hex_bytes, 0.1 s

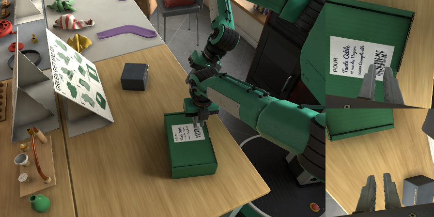R 89 621 653, -49 87 -5, -86 -49 -10, 13. L 107 676 490, -1 100 0, 99 1 11, 13. Base. Camera 798, -2 77 64, 100 3 0

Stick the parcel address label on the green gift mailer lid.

800800800800800800E1B800800800800800800E22800800800
